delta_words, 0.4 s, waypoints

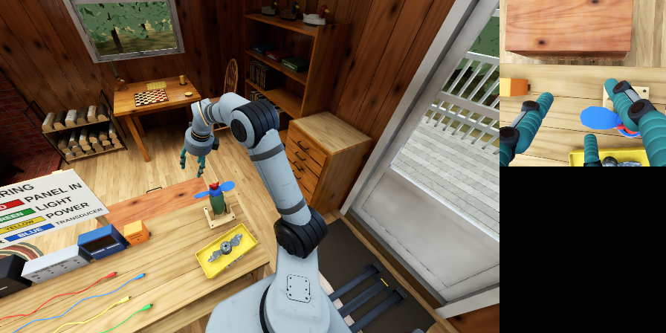R -237 574 606, -33 93 16, 35 -4 93, 70. Camera 927, 0 69 73, 100 0 0

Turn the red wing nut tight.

R left 45 up 28 away 4 tipaway 10 ccw 9 tipleft 10
